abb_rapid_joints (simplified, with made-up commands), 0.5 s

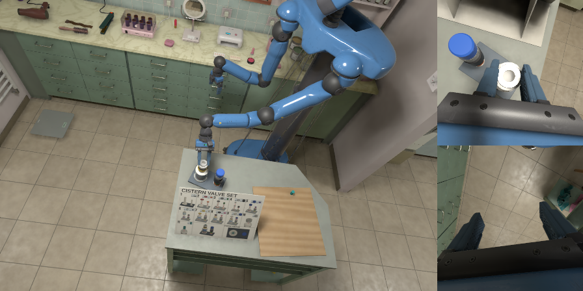R joints 34 -6 118 0 -112 -34, 335 -389 935, 0 0 -100, 0 100 0, 94. L joints -18 47 49 -37 -89 -101, 723 148 1037, 28 55 -79, 89 -46 0, 37. Torso joints 772. Base. Camera 1170 714 2287, -38 -41 -83, -86 49 15
T_ROB_R: MoveAbsJ [34.2,-5.7,118.2,-0.2,-112.3,-34.1], v10, fine, tool0;
T_ROB_R: g_MoveTo 94.0;
T_ROB_L: MoveAbsJ [-18.1,47.4,48.6,-37.4,-89.3,-100.9], v10, fine, tool0;
T_ROB_L: g_MoveTo 37.3;
Set_torso [772.0];
Set_base [0.0,0.0,0.0];

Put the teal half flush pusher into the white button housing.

T_ROB_L: MoveAbsJ [-18.1,46.9,51.1,-37.4,-91.0,-102.1], v20, fine, tool0;
T_ROB_L: g_MoveTo 48.3;
Set_base [-0.1,0.0,0.0];
